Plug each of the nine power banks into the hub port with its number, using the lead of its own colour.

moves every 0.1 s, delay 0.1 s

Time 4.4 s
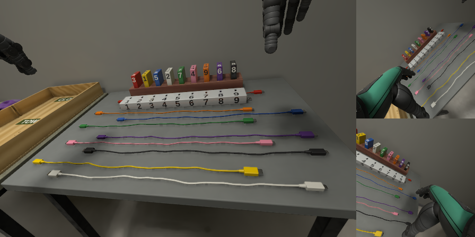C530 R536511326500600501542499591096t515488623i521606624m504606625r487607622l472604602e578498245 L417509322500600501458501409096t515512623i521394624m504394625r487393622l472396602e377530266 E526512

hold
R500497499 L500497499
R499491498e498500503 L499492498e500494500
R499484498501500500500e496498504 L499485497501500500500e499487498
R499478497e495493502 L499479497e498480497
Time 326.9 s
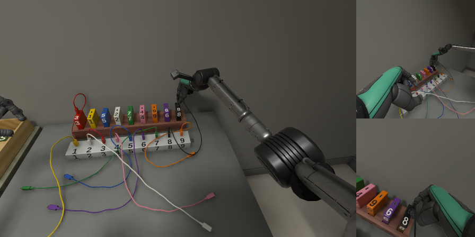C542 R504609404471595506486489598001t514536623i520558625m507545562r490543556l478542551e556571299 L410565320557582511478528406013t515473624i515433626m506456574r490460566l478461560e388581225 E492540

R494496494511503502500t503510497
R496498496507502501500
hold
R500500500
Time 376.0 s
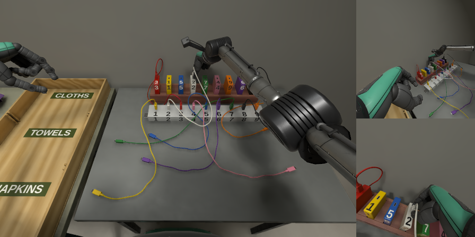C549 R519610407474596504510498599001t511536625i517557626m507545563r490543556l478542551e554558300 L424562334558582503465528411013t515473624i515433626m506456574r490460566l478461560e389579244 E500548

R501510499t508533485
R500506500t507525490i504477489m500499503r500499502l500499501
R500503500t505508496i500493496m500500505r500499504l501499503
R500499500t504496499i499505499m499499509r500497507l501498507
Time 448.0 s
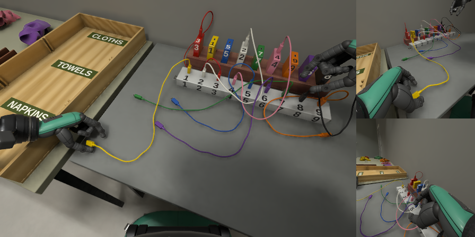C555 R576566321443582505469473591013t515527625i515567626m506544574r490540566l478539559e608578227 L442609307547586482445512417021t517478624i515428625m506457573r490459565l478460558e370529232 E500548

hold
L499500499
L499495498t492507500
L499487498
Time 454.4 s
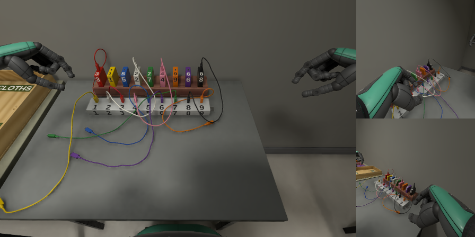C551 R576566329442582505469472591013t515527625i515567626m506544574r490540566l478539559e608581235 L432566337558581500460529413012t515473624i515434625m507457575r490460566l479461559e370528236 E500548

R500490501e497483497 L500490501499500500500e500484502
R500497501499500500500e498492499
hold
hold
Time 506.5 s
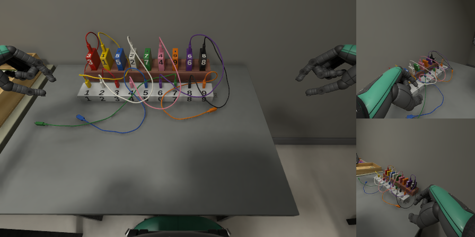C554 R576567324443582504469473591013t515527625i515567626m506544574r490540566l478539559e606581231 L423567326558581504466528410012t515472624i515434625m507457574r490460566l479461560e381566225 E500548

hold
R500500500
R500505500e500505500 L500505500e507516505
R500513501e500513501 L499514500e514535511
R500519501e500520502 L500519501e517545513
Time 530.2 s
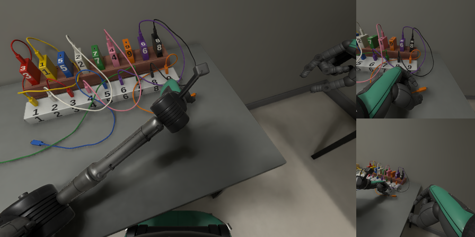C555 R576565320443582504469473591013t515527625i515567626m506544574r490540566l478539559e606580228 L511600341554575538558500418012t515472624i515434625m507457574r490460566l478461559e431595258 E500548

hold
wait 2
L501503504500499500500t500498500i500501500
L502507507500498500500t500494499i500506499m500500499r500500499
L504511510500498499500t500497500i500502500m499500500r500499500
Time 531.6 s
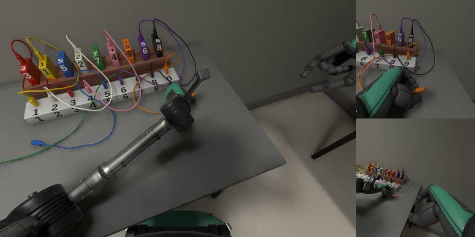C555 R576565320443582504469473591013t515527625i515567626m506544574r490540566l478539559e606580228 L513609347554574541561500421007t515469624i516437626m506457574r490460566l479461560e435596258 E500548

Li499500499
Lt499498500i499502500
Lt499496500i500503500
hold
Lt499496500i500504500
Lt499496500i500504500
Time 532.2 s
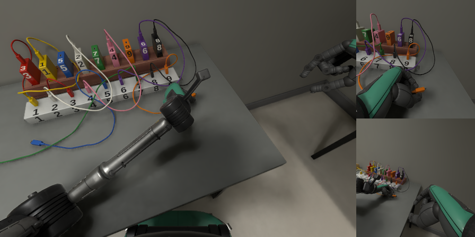C555 R576565320443582504469473591013t515527625i515567626m506544574r490540566l478539559e606580228 L513609347554574541561500421004t516467624i516439625m506457574r490460566l479461560e435596258 E500548

Lt499496500i500504500
Lt499496500i501505500
Lt499497499i500503499r500500499
Lt500493497i501507497m500500498r500500497l500500498
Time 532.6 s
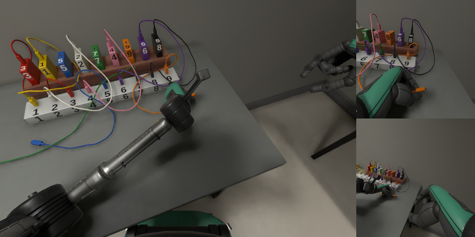C555 R576565320443582504469473591013t515527625i515567626m506544574r490540566l478539559e606580228 L513609347554574541561500421000t516465625i516442626m506457574r490460566l479461560e435596258 E500548

Lt500489496i502510496m500500497l501500497
Lm500500497r500500497
Lm500500497r500500497l501499497
L499500500m500500497r500500497
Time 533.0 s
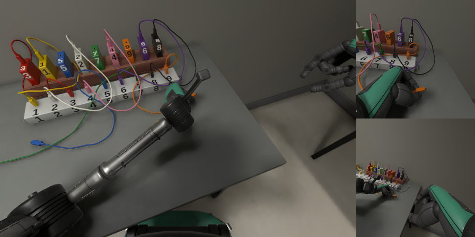C555 R576565320443582504469473591013t515527625i515567626m506544574r490540566l478539559e606580228 L513609347554574541561500421000t516464624i517443625m506456571r490460563l479461557e435596258 E500548

L499498499m500500497r500500497l500500498
L500495499t500491497i501508497m500500497r500500497l500500498
L501491497t500495499i500504499m500500497l500500498e499498503
L502489495t500496499i500503499m500500497r500499499l500499498e499498503
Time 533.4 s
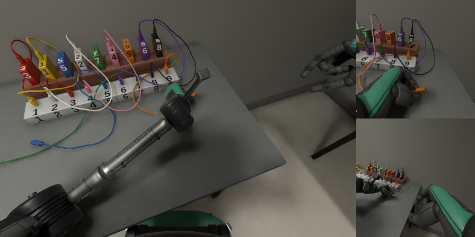C556 R576565320443582504469473591013t515527625i515567626m506544574r490540566l478539559e606580228 L513608347553574541561500421000t516464624i517443625m506456568r490460560l479460554e435596258 E500548

L501493496i500504499m500500499r500498500l500499500
L501497498
Lm500500501
hold
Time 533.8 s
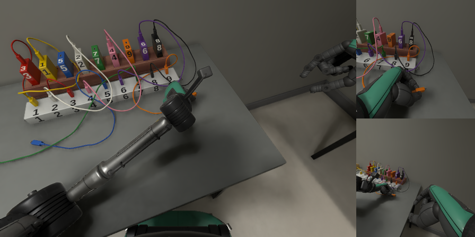C555 R576566321443582504469473591013t515527625i515567626m506544574r490540566l478539559e606580228 L513605345553574541561500421000t516464624i516442626m506456566r490458559l478459553e435595259 E500548

L500498500t500494498i501506498
L500491500
L500481501t500493498i501507498m500500499r500500499e497494512
L499467501500501501500t501493498l500500499e494489522
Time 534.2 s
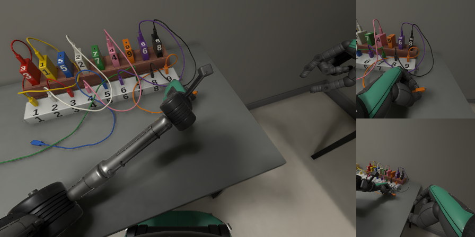C555 R576566321443582504469473591013t515527625i515567626m506544574r490540566l478539559e606580228 L514602345553574541561500421000t515464624i516443625m506456567r490458559l478459553e435595261 E500548

L497456501501502503500m500499498e496487524
L493456502502506507500t501492498i501508497r500499499e498489519
L489463504503510511500t501493498i501507498e495490515
L487473504504512514500
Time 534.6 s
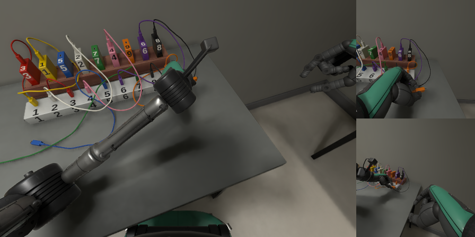C555 R576565320443582504469473591013t515527625i515567626m506544574r490540566l478539559e606580228 L511587346550577540556506418000t516464624i516443625m507455565r490458558l478459553e433591267 E500548

L486479504504512515500
L486484504504512515500
L486486505504512514500
L486487504504512514500
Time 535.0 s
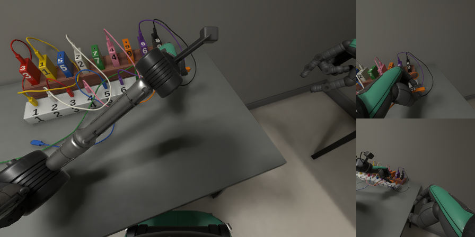C556 R576565320443582504469473591013t515527625i515567626m506544574r490540566l478539559e606580228 L505579348540584537538522410000t516464624i516443626m507455565r490457558l478459553e428586273 E500548

L486487504504512514500
L486487504504512514500
L486487504504512514500
L486487503504512515500
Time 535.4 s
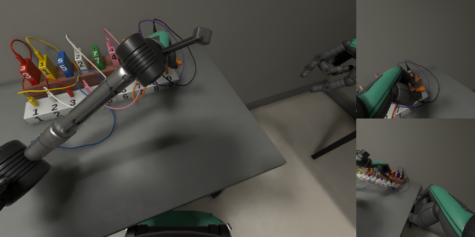C556 R576565320443582504469473591013t515527625i515567626m506544574r490540566l478539559e606580228 L498573350527589537514534407000t516464624i516443626m507455565r490457558l478459553e418579276 E500548

L486487503504512515500e479482506
L486487504504513514500
L486488504504513514500
L486488504504512514500
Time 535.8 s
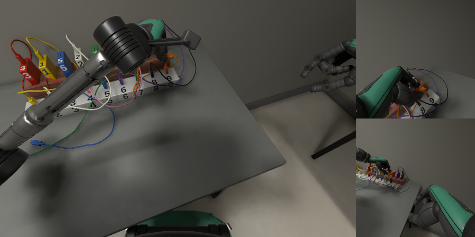C556 R576565320443582504469473591013t515527625i515567626m506544574r490540566l478539559e606580228 L493569351516591539493540409000t516464624i516443626m507455565r490457558l478459553e412573278 E500548

L486488505504512514500
L486489506504512514500
L485489506504512514500
L485489507504512514500
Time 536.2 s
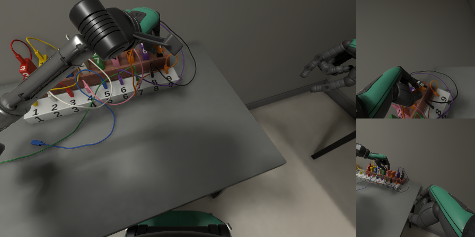C556 R576565320443582504469473591013t515527625i515567626m506544574r490540566l478539559e606580228 L487564354505590543469542415000t516464624i516443626m507455565r490457558l478459553e405567279 E500548

L485490509504512515500
L484491511504512515500
L484491512504512514500
L483491514504512514500
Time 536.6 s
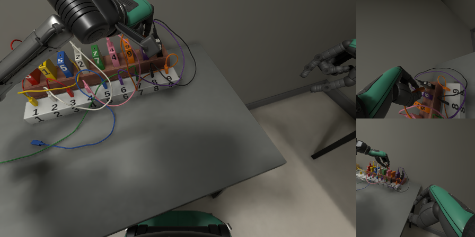C556 R576565320443582504469473591013t515527625i515567626m506544574r490540566l478539559e606580228 L480560358494587549446539425000t516464624i516443626m507455565r490457558l478459553e400560279 E500548

L483492516504512514500
L482494519504512514500
L482495522504513514500t500492498i501509497m500500499r499500499l500499499
L480495527504513514500t500490497i502510496e494484502
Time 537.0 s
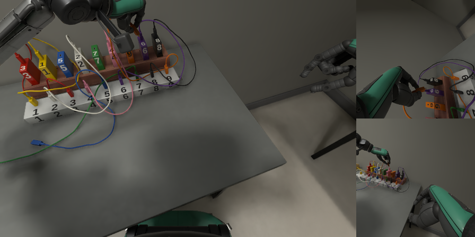C556 R576565320443582504469473591013t515527625i515567626m506544574r490540566l478539559e606580228 L473557366485581556427530438000t516464624i516443626m507455565r490457558l478459552e396554279 E500548

L480496531504512514500t500488496i502512495e497485504
L479499533504512514500t501487495i502513495m500500499r500499499
L479503534505512514500t501485495i502514495
L480512532505511513500i503515494l501500499
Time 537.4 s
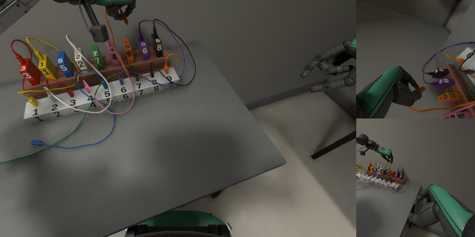C555 R576565320443582505469473591013t515527625i515567626m506544574r490540566l478539559e606580228 L463556381480573566412515456000t516463624i516443625m507455563r490457556l478458552e395548281 E500548

L484523527504510512500t501485495
L490532517502507508500
L495536507501504505500t501487495i502513495m500500499
L498531502t500492497i500508497r500500499
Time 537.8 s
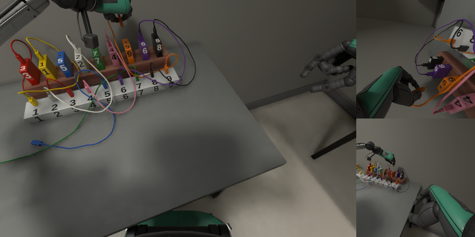C556 R576565320443582504469473591013t515527625i515567626m506544574r490540566l478539559e606580228 L459566389478568570407506465000t516463624i517444625m507455563r490457556l478458551e397549282 E500548

L499522500t500494498i500506498
L500512499m500500501r500500501l500500501
L500505499
hold
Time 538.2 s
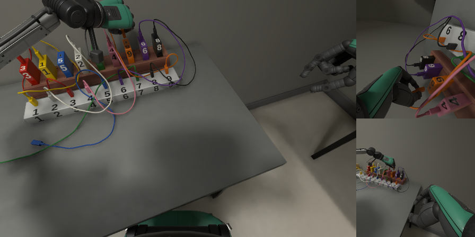C556 R576565320443582504469473591013t515527625i515567626m506544574r490540566l478539559e606580228 L459574390478567571406505466000t516464624i516443625m507455563r490457557l478458551e397552281 E500548

L500500500
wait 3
L500504500500503502500
L500507500500505503500
L500506500
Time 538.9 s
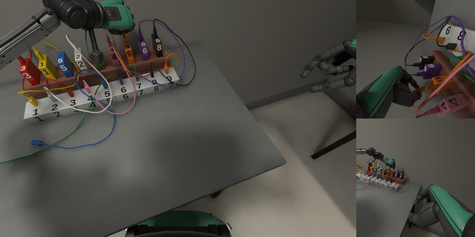C555 R576565320443582504469473591013t515527625i515567626m506544574r490540566l478539559e606580228 L459576390478567571405504468000t516464624i516443625m507455563r490457557l478458552e397552281 E500548

L500502500500501501500m500500501r500501501l501501501
hold
hold
L501501500
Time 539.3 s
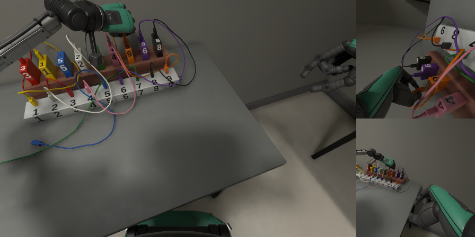C556 R576565320443582504469473591013t515527625i515567626m506544574r490540566l478539559e606580228 L459577390479566572405502470000t516464624i516443625m507455564r490458558l479459552e397552281 E500548

L501503500
L500504500
L500504500
L500505500
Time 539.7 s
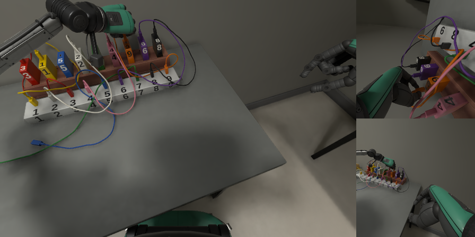C555 R576565320443582504469473591013t515527625i515567626m506544574r490540566l478539559e606580228 L459578390479566572405502470000t516464624i516443625m507455564r490458558l479459553e397553281 E500548

L500505500t502492498i501508498
L499505500t503491498i501509497r500500499l500499499
Lt504490497i502511496m500500499r500499498
Lt504489496i502513495
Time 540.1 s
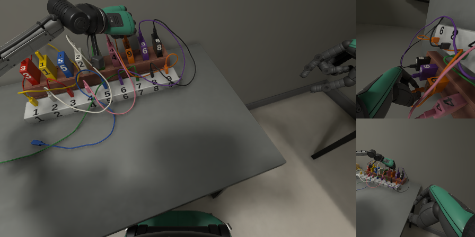C555 R576565321443582505469473591013t515527625i515567626m506544574r490540566l478539559e606580228 L459578390479566572405503470000t515463624i516443626m507455564r490458558l478459552e397553281 E500548

Lt504487496i502514495l500500499
Lt504485495i503515494m500500499
L499505499t504484495i503516494
L498506498i503517493
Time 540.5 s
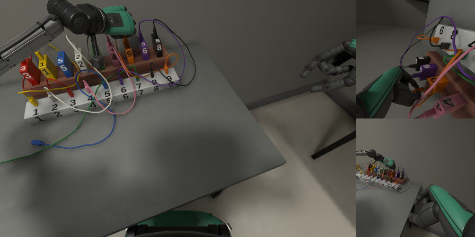C555 R576565320443582504469473591013t515527625i515567626m506544574r490540566l478539559e606580228 L459578390479566572405503470000t515463624i516443625m507455563r490457556l478458551e397553281 E500548

L498505498
L498505499
hold
hold
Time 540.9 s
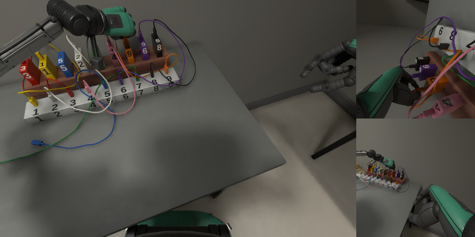C555 R576565321443582505469473591013t515527625i515567626m506544574r490540566l478539559e606580228 L459579389479566572405503470000t515462624i516443625m507455563r490457556l478458551e396553280 E500548

L498506500499499500500t506476489i505525488
L498507499499498500500t507469484i507532483
L498509499t507468484i507532482
L498511500499498501500i507533482
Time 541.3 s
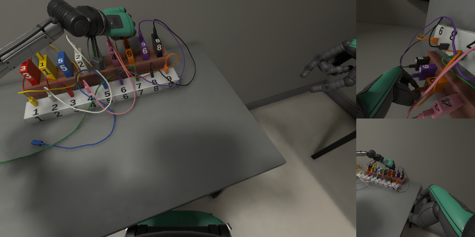C555 R576565321443582505469473591013t515527625i515567626m506544574r490540566l478539559e606580228 L459579389478566572405503468000t515461624i516443625m507455563r490457556l478458551e396554280 E500548

L498512500
L499511500
L498511500
hold
hold
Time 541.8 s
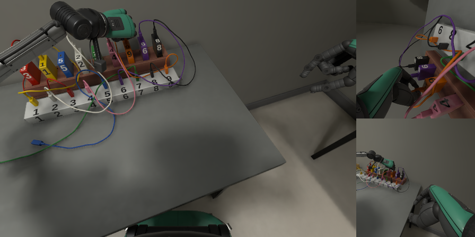C555 R576565321443582505469473591013t515527625i515567626m506544574r490540566l478539559e606580229 L459580390477565572406503467000t514461624i516443625m507455563r490457556l478458551e397555280 E500548

L499507500t504483494i503518493
L499504500t501500500i500501500
L500501500t500501500i500499500
L500498500t500501500i500499500
L502491497t500502499i500499499
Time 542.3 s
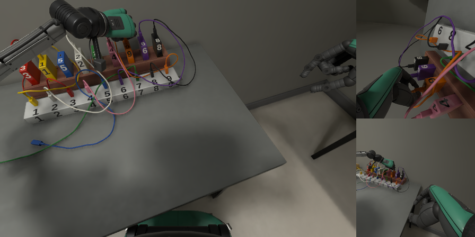C556 R576565320443582504469473591013t515527625i515567626m506544574r490540566l478539559e606580228 L459580389477566571406502467000t514463624i516441626m507455563r490457556l478458551e397554280 E500548

L504482491i500498500
L506469483t500509500i499492499m500501504r500502503l500501503
L508459476499500499500t501509501i499493500r500503504e489484496
L508457472498498496500t501506501m500501508r500502507l501502506
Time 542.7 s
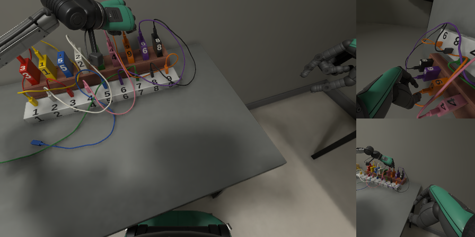C556 R576565320443582504469473591013t515527625i515567626m506544574r490540566l478539559e606580228 L460571384477566571406502467008t514469624i515436625m507456565r490458558l478459552e395552279 E500548

L506462470496496493500i500499500m500500505
L504474472493494489500m499499504r500500504l500500503
L502484475492492487500m499500502r500500502l500500502
L499493479491491485500m500500502r500500502
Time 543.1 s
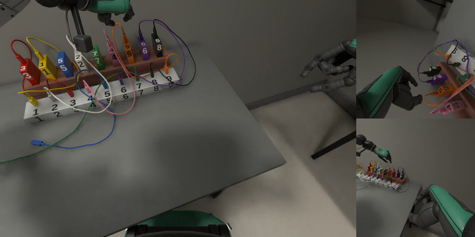C555 R576565320443582504469473591013t515527625i515567626m506544574r490540566l478539559e606580228 L463557372481574565409511461013t515473624i515433625m506456571r490460564l478460557e391547277 E500548

L498497481491491485500m500500502
L497500482491492485500m500500502l501500501
L497501482492492485500m500500502
L497502482492491485500
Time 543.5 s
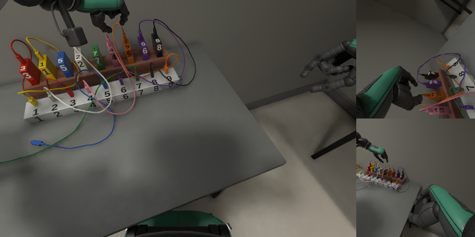C556 R576565320443582504469473591013t515527625i515567626m506544574r490540566l478539559e606580228 L462557363491584553418523448013t515472624i515433625m506456573r490460566l479461559e387547272 E500548

L496502482491491485500
L494502482491492485500
L492502481492492485500
L490503479492491485500
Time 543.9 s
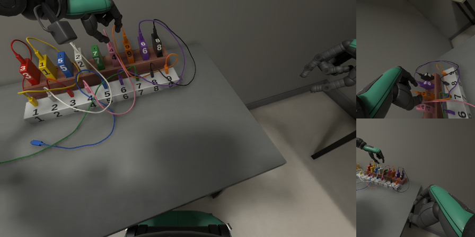C556 R576565320443582504469473591013t515527625i515567626m506544574r490540566l478539559e606580228 L460558355504591541431532435013t515472624i515433625m506457574r490460566l479461559e382547266 E500548

L487503477491491485500
L480503474491492485500
L473504471492492486500
L466504467492493487500
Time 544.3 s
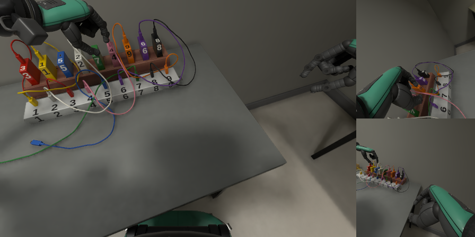C556 R576565320443582504469473591013t515527625i515567626m506544574r490540566l478539559e606580228 L454560345520593531448536423013t515472624i515433625m506457574r490460566l479461559e375542253 E500548

L460505464493494488500
L457504464493495489500e502434439
L455504465493494489500e509454443
L453503466494494489500
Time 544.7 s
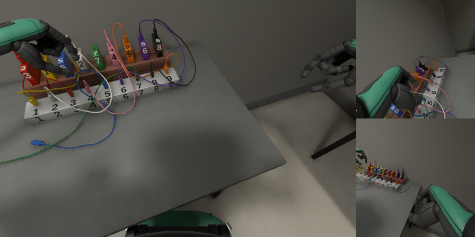C555 R576565320442582504469473591013t515527625i515567626m506544574r490540566l478539559e606580228 L437562331533592524461536415013t515472624i515433625m506457574r490460566l479461559e371517229 E500548

L452504465494494489500
L454504464494494489500
L455504464494494488500
L456504465494495489500e513518461
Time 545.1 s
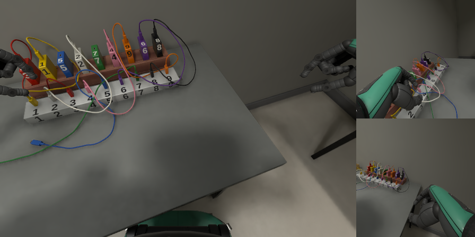C556 R576565320443582504469473591013t515527625i515567626m506544574r490540566l478539559e606580228 L418563317544587520476533409013t515472624i515433625m506457574r490460566l479461559e376513207 E500548

L459505466494496490500e512525468
L468504474495497492500e510520476
L479504482496498495500e506514488
L490502492
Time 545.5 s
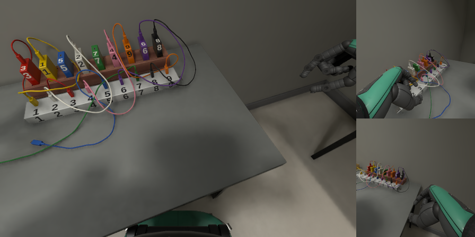C555 R576565320443582504469473591013t515527625i515567626m506544574r490540566l478539559e606580228 L403565305554582517486529405013t515472624i515433625m506457574r490460566l479461559e381520193 E500548

hold
L500501500500501500500
L500500500
hold
